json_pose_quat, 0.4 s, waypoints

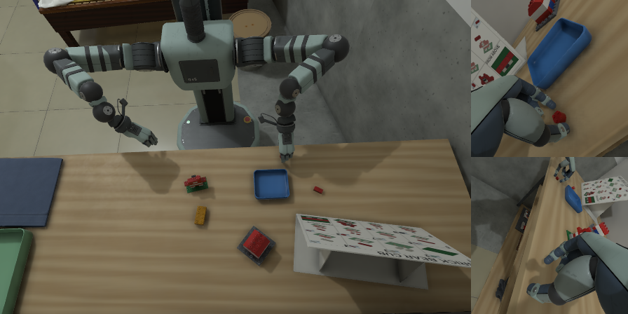R 377 -202 62, 2 4 -100, 36 93 5, 21, tips 12 15 105, 13 62 105, 5 37 62, -8 34 55. L 436 302 13, 5 1 -100, -100 -7 -5, 15, tips 12 -20 104, 13 -59 105, 5 -36 62, -8 -34 55. Base. Camera 911 158 1037, -42 -3 -91, 2 100 -4
{"right": {"position": [0.377, -0.202, 0.062], "rotation": [0.004, 0.182, 0.983, 0.023], "gripper": 0.021, "thumb": [0.012, 0.015, 0.105], "index": [0.013, 0.062, 0.105], "middle": [0.005, 0.037, 0.062], "ring": [-0.008, 0.034, 0.055]}, "left": {"position": [0.436, 0.302, 0.013], "rotation": [0.020, -0.733, 0.680, -0.016], "gripper": 0.015, "thumb": [0.012, -0.020, 0.104], "index": [0.013, -0.059, 0.105], "middle": [0.005, -0.036, 0.062], "ring": [-0.008, -0.034, 0.055]}, "base": [0.000, 0.000, 0.000]}

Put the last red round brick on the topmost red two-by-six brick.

{"right": {"thumb": [0.012, 0.016, 0.105]}, "left": {"position": [0.435, 0.303, 0.014], "rotation": [0.020, -0.724, 0.689, -0.016], "gripper": 0.005, "thumb": [0.013, -0.027, 0.103], "index": [0.013, -0.052, 0.104], "middle": [0.005, -0.036, 0.059], "ring": [-0.008, -0.034, 0.052]}}
